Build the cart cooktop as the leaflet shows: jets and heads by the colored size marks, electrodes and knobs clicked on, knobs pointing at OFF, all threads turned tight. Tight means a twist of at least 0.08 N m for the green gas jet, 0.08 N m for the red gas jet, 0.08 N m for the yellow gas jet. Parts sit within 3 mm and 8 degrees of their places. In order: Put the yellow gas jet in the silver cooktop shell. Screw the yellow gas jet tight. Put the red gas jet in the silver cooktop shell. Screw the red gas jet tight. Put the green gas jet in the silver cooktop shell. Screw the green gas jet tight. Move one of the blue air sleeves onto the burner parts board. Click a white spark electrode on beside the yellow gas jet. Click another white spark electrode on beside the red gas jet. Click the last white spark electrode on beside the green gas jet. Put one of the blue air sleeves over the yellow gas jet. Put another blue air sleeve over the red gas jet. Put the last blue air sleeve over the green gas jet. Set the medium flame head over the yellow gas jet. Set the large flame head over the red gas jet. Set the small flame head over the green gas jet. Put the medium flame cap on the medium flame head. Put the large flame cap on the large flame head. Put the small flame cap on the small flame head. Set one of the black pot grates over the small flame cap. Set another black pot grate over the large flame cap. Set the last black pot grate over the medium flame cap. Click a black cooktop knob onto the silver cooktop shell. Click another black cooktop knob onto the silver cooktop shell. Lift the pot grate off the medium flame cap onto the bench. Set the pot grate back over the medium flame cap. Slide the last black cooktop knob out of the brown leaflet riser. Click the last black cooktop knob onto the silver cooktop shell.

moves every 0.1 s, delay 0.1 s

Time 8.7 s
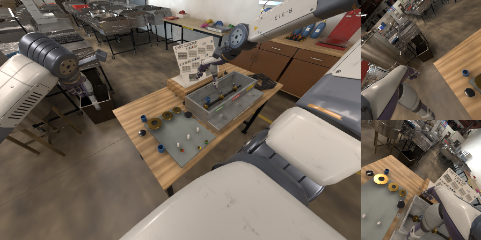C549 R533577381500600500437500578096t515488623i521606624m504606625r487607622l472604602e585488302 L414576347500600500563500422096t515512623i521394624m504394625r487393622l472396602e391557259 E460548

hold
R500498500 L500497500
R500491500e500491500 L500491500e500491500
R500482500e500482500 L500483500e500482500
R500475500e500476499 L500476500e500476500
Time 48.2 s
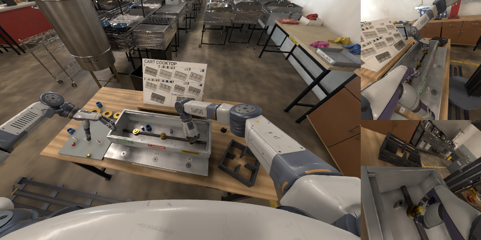C552 R519665344500600500547500412009t515530624i515564626m507544574r490541565l478539560e557583315 L403628331523587456411500454096t515512623i521394624m504394625r487393622l472396602e367578264 E500552

Rt500499500i500498500
Rt501507498i501491497m500500499r500500499l501500499
R500501500500503500500t502518493i503480492m500500497r500500497l501500497
R500501500500521500500t503527489i505472487
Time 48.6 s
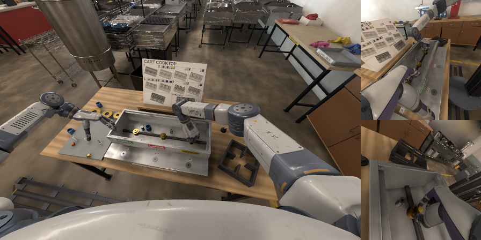C552 R519665344500600500556500417005t515533624i515561625m507544574r490541566l479539560e555583315 L403628331523587456411500454096t515512623i521394624m504394625r487393622l472396602e366578264 E500552

R500500500500540500500t504528487i506471485m500500497r500500497e513505498
R500500500500551500500t503530486i506469484m500500497r500500497l501501497
R500500500500553500500t504531486i506469484m500500497
R500500500500553501500t504529486m500500497r500500497e541506493
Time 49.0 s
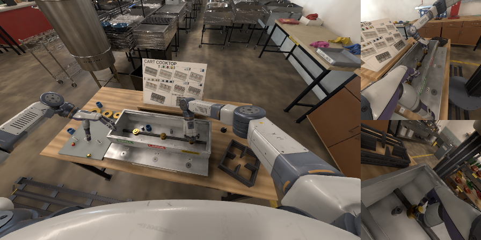C552 R519666344501600500503500400002t515535623i516559625m507544570r490540562l479539556e560585314 L403628331523587456411500454096t515512623i521394624m504394625r487393622l472396602e366578264 E500552

R500500500501552501500t504527488i505472486m500500497r500500497l500500498
R500500500501553500500t503525490i505475489m500500497l500500498
R500500500500553501500t502522491i504477490m500500497r499501497l500500498
R500500501500553501500t502521492i504478491m500500497l500501498e550503479
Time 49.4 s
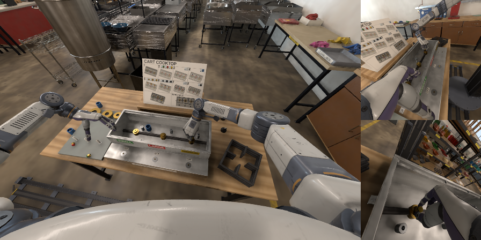C552 R519666344501600500434501425003t515534623i516559625m507544567r491540559l479540553e578588309 L403628331523587456411500454096t515512623i521394624m504394625r487393622l472396602e366578264 E500552

R500500500500551501500t501515495i502484494
R500499499500543501500t501505499i498493498m500500501r500500501l500500501
R500499500500533501500t501499500i498501500m500500502
R500499501500519500500t501497500i499503500r501499501
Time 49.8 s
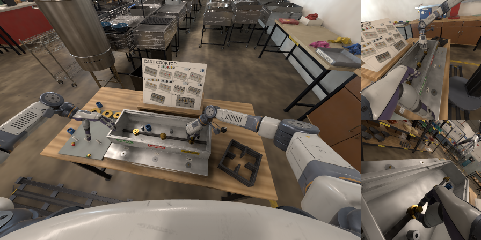C552 R519665344500600500402500481004t514533624i516560625m507544565r490541558l479540552e596589301 L403628331523587456411500454096t515512623i521394624m504394625r487393622l472396602e366578264 E500552

R500499501501504500500t501496500i499505500
R500500500501480500500t501494500i499506500m500500502r500499503l500500502e486499510
R500501499500459500500i499505500r500498503
R499500500500449500500i500502500m500500502r499501505l501498503
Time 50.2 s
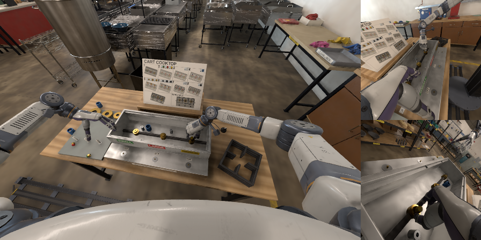C552 R519665344500600501403500474012t515528624i515566625m507544567r491540560l478540554e597588300 L403628331523587456411500454096t515512623i521394624m504394625r487393622l472396602e366578264 E500552

R499500501499447500500m499500502r500501504l501498503
R499500500499447499500t499500501r500501503e447494523
R499500499500446499500m500500502r500500502l500500502
R500499500500446499500m500500502r500500502
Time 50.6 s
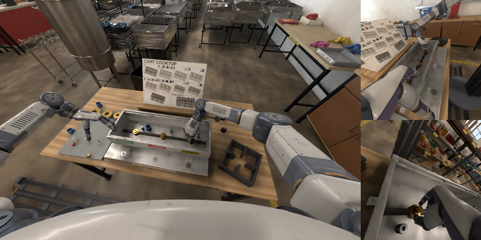C552 R519665344500600500447500415015t515526624i515567625m506544569r491540564l479538557e579588309 L403628331523587456411500454096t515512623i521394624m504394625r487393622l472396602e366578264 E500552

R500499500500446499500m500500502
R500499500500446499500m500500502l500501501e459490509
R500500500500448499500t500506500i500495500m500500504l500501501
R501500500500456498500m500500503
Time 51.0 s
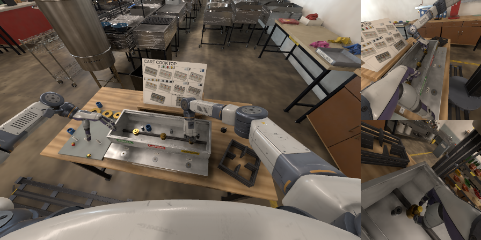C552 R519665344499600501519501402015t515526625i515567625m506544572r490540566l479539559e562585314 L403628331523587456411500454096t515512623i521394624m504394625r487393622l472396602e366578264 E500552

R500500500500466499500t500506500i500495500
R500500500500481499500t500502499i500498499
R500501500500493499500t501511497i501489497m500500499r500500499l500500499
Rt503523491i504477491m500500497r500500497l500500497
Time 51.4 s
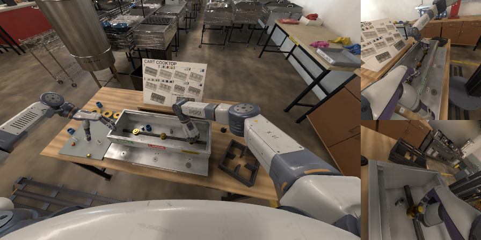C552 R519665344500600500556501417007t515532625i515563625m506544574r490540566l479539559e556583315 L403628331523587456411500454096t515512623i521394624m504394625r487393622l472396602e366578264 E500552

R500500500500503500500t504533484i506468484l501500497
R500500500500521500500t504533484m500500497r500500497
R501500500500540500500t504531485m500500497r500500497l501501498e513505498
R501500500500551500500t504530486i505470485m500500497l500500498
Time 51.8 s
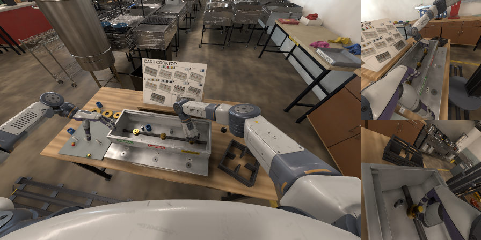C552 R519666344500600500540500408002t514535624i517560625m506544571r491540563l479539556e556584315 L403628331523587456411500454096t515512623i521394624m504394625r487393622l472396602e367578264 E500552

R500500500500553501500t505528487i505472487m500500497r499500497l500500498
R500500500500553501500t505526489i504475489m500500497r499500497l500500498e541507492
R500500500500553501500t504523490i504477490m500500497l500501498
R500500500500553500500t503521492i504479492m500500497r500501497l500501498
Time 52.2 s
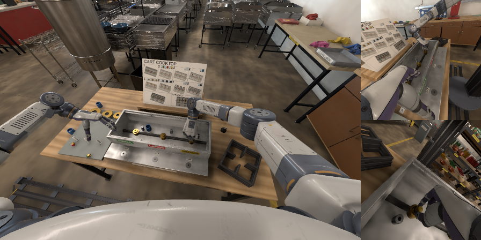C552 R519666344501600500467500406002t515535624i516560625m507544567r490540559l479540554e568587312 L403628331523587456411500454096t515512623i521394624m504394625r487393622l472396602e366578264 E500552

R500500499500553500500t502519493i503481493m500500497l500501498e552505482
R500500499501553501500t502518493
R500500499501551501500t501514495i501486495r500501499
R500499500501543501500t500505499i502495499m500500501r500500501e537498481
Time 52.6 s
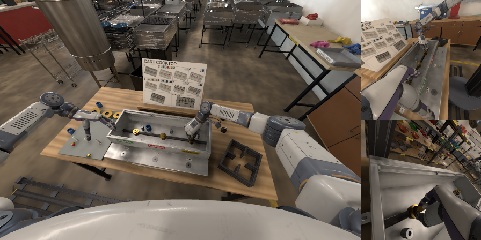C552 R519666344501600500411501454003t516535624i516561625m507544564r490541557l478541551e588588305 L403628331523587456411500454096t515512623i521394624m504394625r487393622l472396602e366578264 E500552

R500499500500533501500t500499500i501501500l500500501
R499499500500519501500t500497500i501503500
Rt501496500i501505500
Rt501494500i500507500m500499503r500500502l501499503
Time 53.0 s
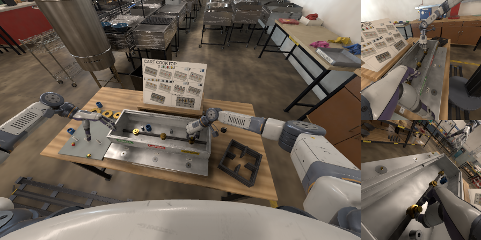C552 R519665344500600500400500492007t515532624i517562625m507544565r490541558l478541552e599588299 L403628331523587456411500454096t515512623i521394624m504394625r487393622l472396602e366578264 E500552

Rt500494500i499503500m500500506l500499503
R500501500500496500500t499497500i498501500m500499507r500499506l500500503
R501501500500479500500m500500506l500500503
R500500500500460499500m500500502r500500504
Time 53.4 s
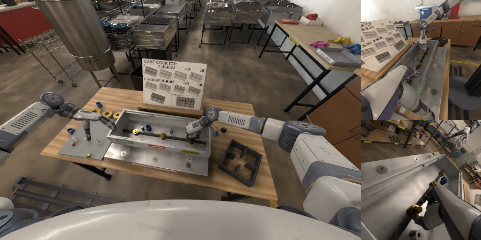C552 R519665344500600500401500488015t515526624i516567625m507543571r490540562l478540555e599588299 L403628331523587456411500454096t515512623i521394624m504394625r487393622l472396602e366578264 E500552

R499500500500449500500m500500502r500500502e458498523
R499499501500447500500m499501502r500500502l500500502
R500499501500446500500
R500499500500446499500
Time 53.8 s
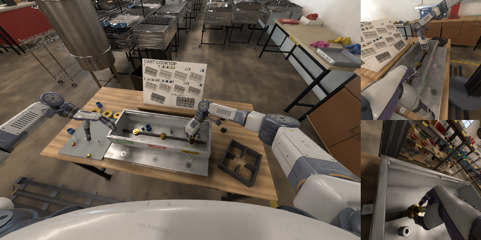C552 R519666344500600501432500427014t515526624i515567625m506543574r490540565l478540558e585588307 L403628331523587456411500454096t515512623i521394624m504394625r487393622l472396602e367578264 E500552

R500500499500446499500l501499501e449491516
R500500500500447499500
R500499501500447498500
R500499500500449498500t500505500i500496500
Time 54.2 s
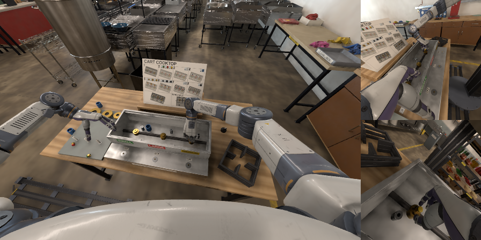C552 R519666344499600501501501400015t515526624i515567625m506544574r490540566l479539559e565585313 L403628331523587456411500454096t515512623i521394624m504394625r487393622l472396602e366578264 E500552

R500500500500456499500e478492504
R500500500500467499500i500495500
R501500501500481499500t500504500i500495500
R500501500t500503499i500497499
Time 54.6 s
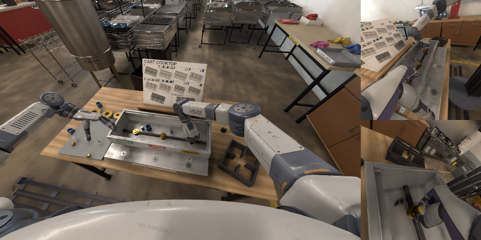C552 R519666344500600500554500416008t515531624i516563625m506544574r490540566l479539559e556583315 L403628331523587456411500454096t515512623i521394624m504394625r487393622l472396602e366578264 E500552

Rt501513496i502486495m500500498r500501498l500500499
R500501500500504500500t503525490i504475489m500500497r500500497l500500497
R500500500500521500500t504532485i506468484
R501500500500540500500m500500497r500500497
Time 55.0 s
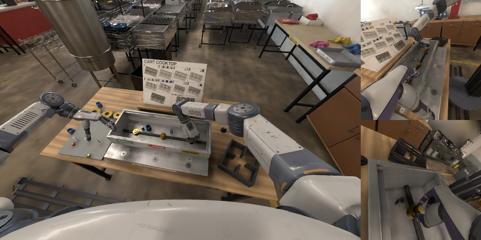C552 R519666344500600500553500415002t514534623i522559625m506544572r490540564l479539558e555583315 L403628331523587456411500454096t515512623i521394624m504394625r487393622l472396602e366578264 E500552

R502500501500551500500t507532485i499470484m500500497r500500497l501501498e524506497
R499500500500553500500t510532485i503470484m501500497l501501498
R498500500500553500500t510530486i504472486m501500497r500500497l501501498
R499500500501553501500t509527488i504475488m500500497l500500498e548507489
